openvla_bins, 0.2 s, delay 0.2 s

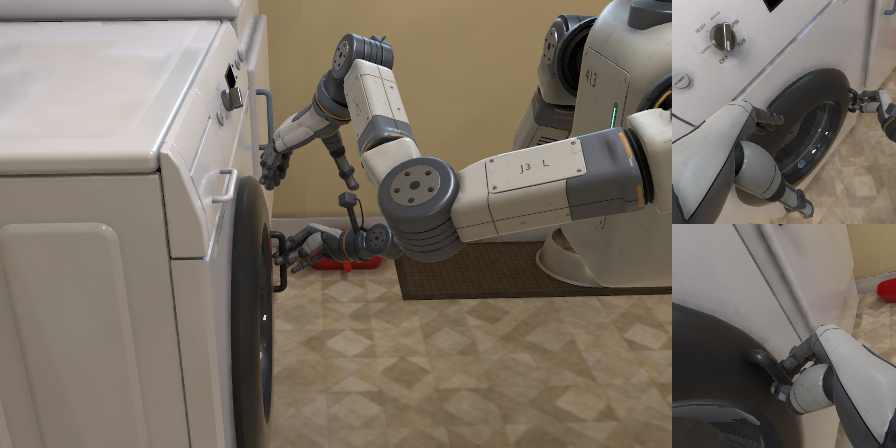R -108 64 1443, -89 46 5, -17 -43 88, 2, tips 15 36 123, 19 51 124, 5 55 125, -13 55 121, -28 51 110. L -31 -66 1086, 13 80 59, 92 13 -38, 96, tips 15 12 123, 21 -106 124, 4 -106 125, -13 -107 122, -28 -104 102. Camera 1169, 0 -90 -44

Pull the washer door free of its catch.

132 128 128 127 130 129 0 128 128 128 128 128 128 128 128 128 128 128 128 128 128 128 128 128 128 128 128 128 255 128 128 128 128 128 128 128 128 128 128 128 128 128 128 128
